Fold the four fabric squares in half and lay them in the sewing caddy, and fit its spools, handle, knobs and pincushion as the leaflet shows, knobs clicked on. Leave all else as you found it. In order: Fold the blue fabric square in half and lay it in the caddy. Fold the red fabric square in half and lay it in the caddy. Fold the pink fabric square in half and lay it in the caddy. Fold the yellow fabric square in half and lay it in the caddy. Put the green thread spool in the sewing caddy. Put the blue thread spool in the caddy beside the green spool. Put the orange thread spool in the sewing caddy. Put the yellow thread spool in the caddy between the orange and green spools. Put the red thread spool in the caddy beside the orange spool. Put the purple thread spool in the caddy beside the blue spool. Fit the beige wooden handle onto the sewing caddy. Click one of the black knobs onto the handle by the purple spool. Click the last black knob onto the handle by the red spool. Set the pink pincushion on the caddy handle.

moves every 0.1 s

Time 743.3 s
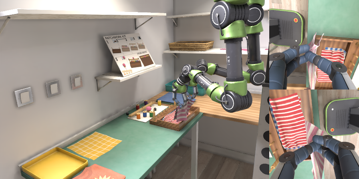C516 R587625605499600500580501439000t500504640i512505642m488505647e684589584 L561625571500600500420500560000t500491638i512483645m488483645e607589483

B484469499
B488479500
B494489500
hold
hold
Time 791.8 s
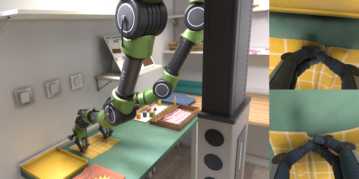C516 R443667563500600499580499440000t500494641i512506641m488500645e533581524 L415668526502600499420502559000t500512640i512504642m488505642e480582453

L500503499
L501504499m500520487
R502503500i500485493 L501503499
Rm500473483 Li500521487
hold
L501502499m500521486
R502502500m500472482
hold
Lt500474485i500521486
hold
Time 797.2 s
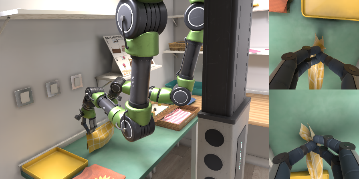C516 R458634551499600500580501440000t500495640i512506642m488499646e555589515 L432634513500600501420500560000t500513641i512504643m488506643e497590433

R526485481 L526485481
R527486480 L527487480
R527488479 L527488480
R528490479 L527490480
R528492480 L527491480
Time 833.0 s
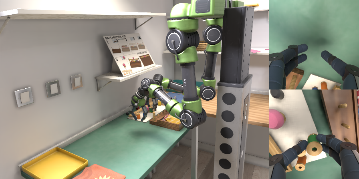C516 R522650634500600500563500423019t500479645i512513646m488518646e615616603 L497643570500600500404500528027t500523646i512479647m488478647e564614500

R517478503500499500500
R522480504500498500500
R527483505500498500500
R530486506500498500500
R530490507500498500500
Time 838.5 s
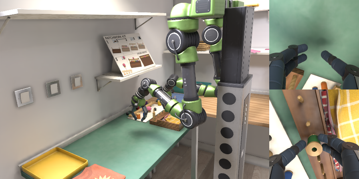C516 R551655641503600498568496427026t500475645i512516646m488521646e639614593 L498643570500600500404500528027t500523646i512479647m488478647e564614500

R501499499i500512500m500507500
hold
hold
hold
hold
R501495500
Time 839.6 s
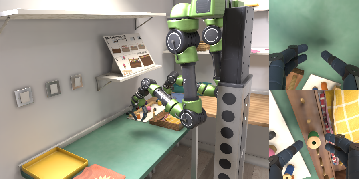C516 R551648640503600498568496427043t500469645i512529646m488530646e638614594 L498643570500600500404500528027t500523646i512479647m488478647e564614500

R488490496501500501500
R478495494
R467499491501501502500
R460500490502501502500
R456500489502501503500
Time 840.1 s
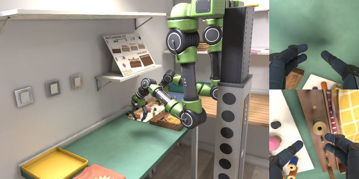C516 R544646639501600499568498427043t500469645i512529646m488529646e631615598 L498643570500600500404499528027t500523646i512479647m488478647e564614500

R455500490502501503500
R455501492501501503500
R456502495501501503500
R456503497501501503500
R455505499
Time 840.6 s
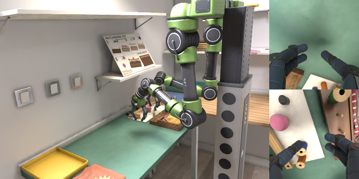C516 R524647636498600501567502426043t500469645i512529646m488530646e617616603 L497643570500600500404500528027t500523646i512479647m488478647e564614500

R457508499501501502500
R462511500501501502500
R472514500
R482516500499500501500
R492520500498500498500
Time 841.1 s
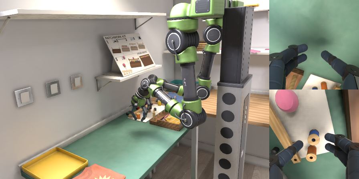C516 R510651636496600502566504425043t500469645i512529646m488530646e606615605 L497643570500600500404500528027t500523646i512479647m488478647e564614500

R497523501496500496500
R499521501496500495500
R500517500496500495500
R500510500
hold
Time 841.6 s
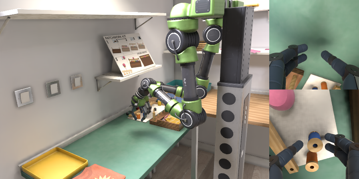C516 R508660636502600497566496425043t500469645i512529646m488530646e602614606 L497643570500600500404500528027t500523646i512479647m488478647e564614500

hold
hold
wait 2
Rt500504500i500496500m500496500
Rt500505500
Rt500505500i500496500m500496500
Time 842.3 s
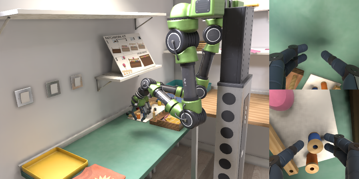C516 R508660636503600496566496425038t500472645i512527646m488527646e602614606 L497643570500600500404500528027t500523646i512479647m488478647e564614500

Rt500505500i500496500m500496500
Rt500505500i500496500m500496500
Rt500505500i500496500m500496500
Rt500505500i500496500m500496500
Rt500505500i500496500m500496500
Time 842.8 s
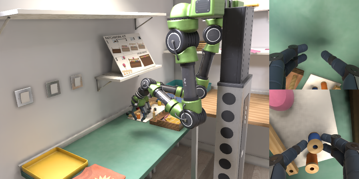C516 R508660636503600496566496425026t500479645i512522646m488522646e602614606 L497643570500600500404500528027t500523646i512479647m488478647e564614500

Rt500505500i500496500m500496500
Rt500499500i500496500m500501500
Rt500502499i500499500m500499500
Rt500507497i500496498m500495498
Rt500513495i500493497m500491497
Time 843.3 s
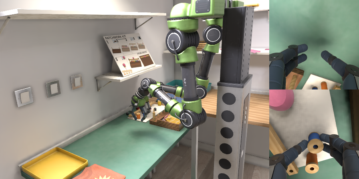C516 R508660636503600496566496425022t500481645i512519646m488521646e602614606 L497643570500600500404500528027t500523646i512479647m488478647e564614500

Rt500509497i500494498m500493498
hold
hold
R501496499i500493498
R501491499501500501500t500508497m500493498
R502485499503500502500
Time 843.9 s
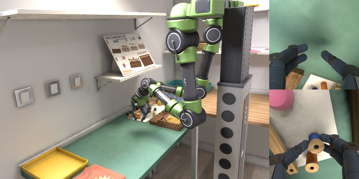C516 R508659636502600497566496425020t500482645i512519646m488520646e602614606 L497643570500600500404500528027t500523646i512479647m488478647e564614500

R503480498504500503500t500509497
R505477498504501503500i500492498m500492498
R508476498
R514478499
R522480501i500492497
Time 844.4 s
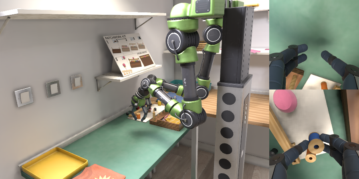C516 R510651635499600501565501424020t500483644i512519646m488520646e605615605 L497643570500600500404500528027t500523646i512479647m488478647e564614500

R530483504t500510497i500491497
R535485506500501500500
R538488508m500491497
R538490509500501500500
R536493511500501500500t500511496
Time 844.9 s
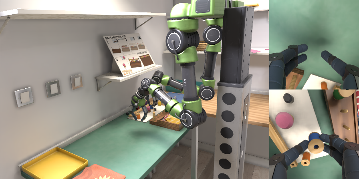C516 R523645638499600501565502424019t500483645i512519646m488519646e615616603 L498643570500600500404500528027t500523646i512479647m488478647e564614500

R534496513i500491497
R532497516500501499500
R532498519
R531498520500501499500
R532499520499501499500
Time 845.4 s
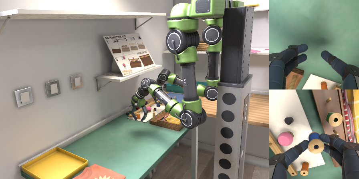C516 R535644644499600501564501423019t500483645i512519646m488519646e624616600 L497643570500600500404500528027t500523646i512479647m488478647e564614500

R531498519499501499500
R531499516499501498500
R530499511499501498500
R529501506499500497500
R527502501499500496500
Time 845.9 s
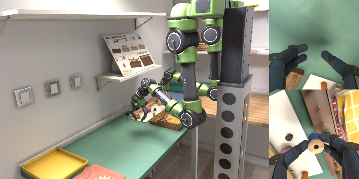C516 R548644650501600499563498422019t500483645i512519646m488519646e630615596 L497643570500600500404500528027t500523646i512479647m488478647e564614500

R525503497499500496500
R521503495499500496500
R515503495499500497500
R509502496
hold
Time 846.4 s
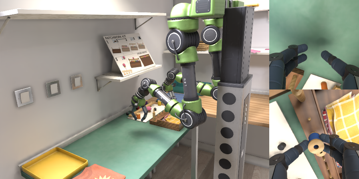C516 R556645649506600497563494422019t500483645i512519646m488519646e634614593 L498643570500600500404500528027t500523646i512479647m488478647e564614500

hold
hold
hold
R501501500
R501503500
R501505500
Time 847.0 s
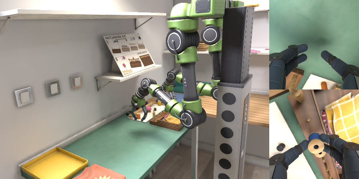C516 R557646649507600497563494422019t500483645i512519646m488519646e634614593 L498643570500600500404500528027t500523646i512479647m488478647e564614500

R501505500
R501506499
R501506499
R501506499
R501505500
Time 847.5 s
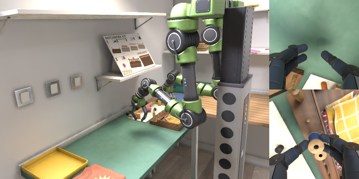C516 R557649649507600497563494422019t500483645i512519646m488519646e635614593 L498643570500600500404500528027t500523646i512479647m488478647e564614500

R501505500
R501505500
R501506499
R500506499
R500506499
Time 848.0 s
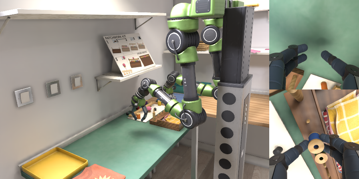C516 R557651649507600497563494422019t500483645i512519646m488519646e635614592 L498643570500600500404500528027t500523646i512479647m488478647e564614500

R500505499
R501505500
R501505500
R501505500
R500505499
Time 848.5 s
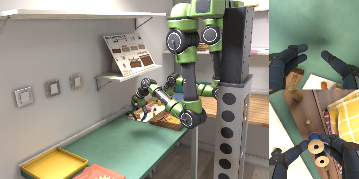C516 R557653649507600497563494422019t500483645i512519646m488519646e636614592 L498643570500600500404500528027t500523646i512479647m488478647e564614500

R500505499
R500506499
R501506500
R501505500
R501499499
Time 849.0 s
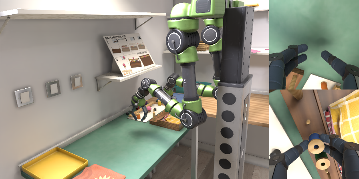C516 R557655649506600497563494422019t500483644i512519646m488519646e636614592 L498643570500600500404499528027t500523646i512479647m488478647e564614500

R501499499t500510497i500490496
hold
hold
hold
hold
Rt500510497i500491497
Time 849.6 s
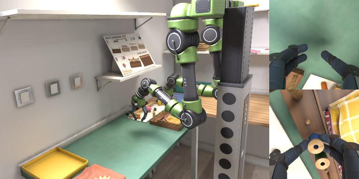C516 R557655649506600497563494422019t500482645i512519646m488519646e636614592 L498643570500600500404500528027t500523646i512479647m488478647e564614500

Rt500505499i500496499m500496499
Rt500499500i500501500m500501500
Rt500498500i500502500m500502500
Rt500497500i500503500m500503500
Rt500496500i500503500m500504500
Rt500490500i500509500m500509500
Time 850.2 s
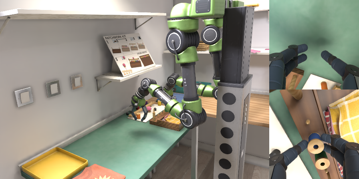C516 R557655649507600497563494422025t500480645i512521646m488522646e636614592 L498643570500600500404500528027t500523646i512479647m488478647e564614500

Rm500507500
Rt500493500i500506500
hold
hold
Rt500499500
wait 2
R501495500
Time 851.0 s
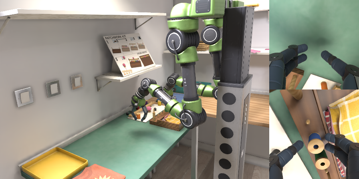C516 R557655649507600497563494422043t500469645i512529646m488529646e636614592 L498643570500600500404500528027t500523646i512479647m488478647e564614500

R501490500
R501482500499500501500
R500477499499500502500
R500478499500500502500
R498482498501500502500
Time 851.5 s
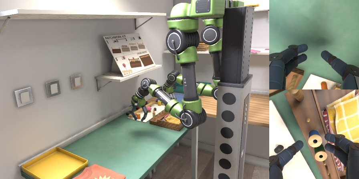C516 R557648649505600497563494422043t500469645i512530646m488529646e635614592 L498643570500600500404500528027t500523646i512479647m488478647e564614500

R492489496501499502500
R485495494501499503500
R476498491502498503500
R468500488502498503500
R462500485502498503500
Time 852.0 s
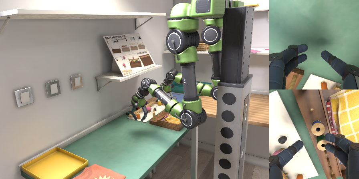C516 R550646647502600499564498423043t500469645i512530646m488529646e633615595 L498643570500600500404499528027t500523646i512479647m488478647e564614500

R459500484502498503500
R458500484502499503500
R459500484502499503500
R461500485502499503500
R462501486502499503500
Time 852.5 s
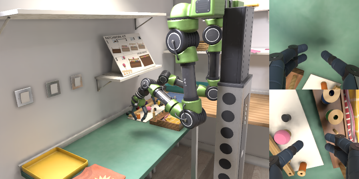C516 R533646641498600502566503425043t500469645i512530646m488529646e624616601 L497643570500600500404500528027t500523646i512479647m488478647e564614500

R461502486501500503500
R459502486501500503500
R458502485501500503500
R457502485501500503500
R458503485501500503500
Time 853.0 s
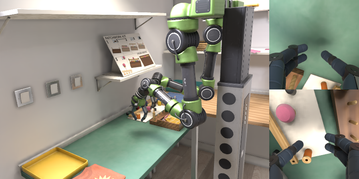C516 R516647636495600504566506425043t500469645i512530646m488529646e612615603 L497643570500600500404500528027t500523646i512479647m488478647e564614500

R459504485
R462505486501500502500
R465506488501500502500
R471507490501500502500
R477508492
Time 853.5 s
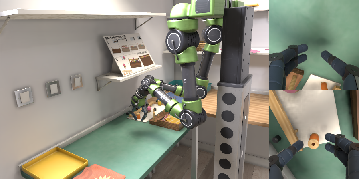C516 R500650630492600505565509425043t500469645i512530646m488529646e600614604 L497643570500600500404500528027t500523646i512479647m488478647e564614500

R485510494
R491513497498500499500
R495517499496500495500
R498521500494500492500
R500520500493500491500
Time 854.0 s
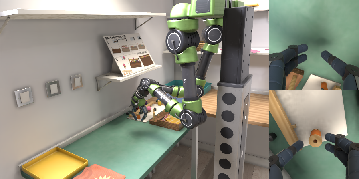C516 R496656629496600502566504425043t500469645i512530646m488529646e595612605 L498643570500600500404499528027t500523646i512479647m488478647e564614500

R500516500494500493500
R501509500
R501504500498500498500
hold
hold
